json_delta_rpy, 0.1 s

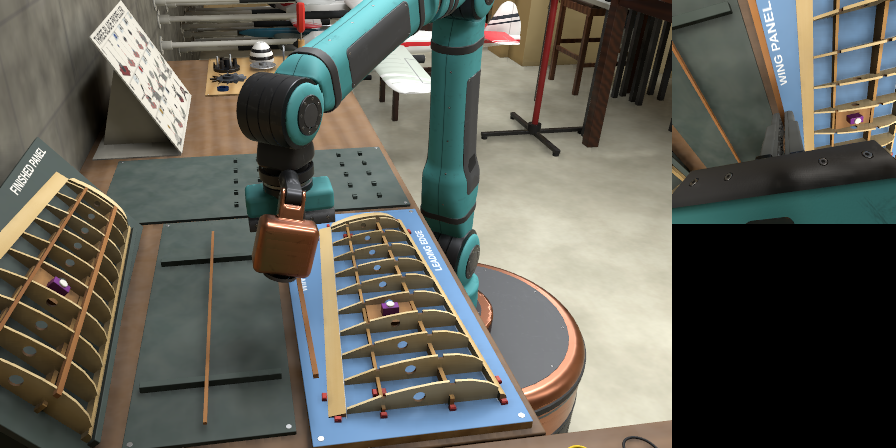R 452 436 67, -6 1 -100, -100 4 6, 5. Camera 536 1161 538, -16 -86 -49, -98 19 0

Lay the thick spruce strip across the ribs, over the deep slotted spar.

{"arm": {"position": {"x": -23.1, "y": 2.0, "z": -0.1}, "rotation": {"roll": 0.2, "pitch": 1.1, "yaw": 0.0}, "grip": 0.00}}
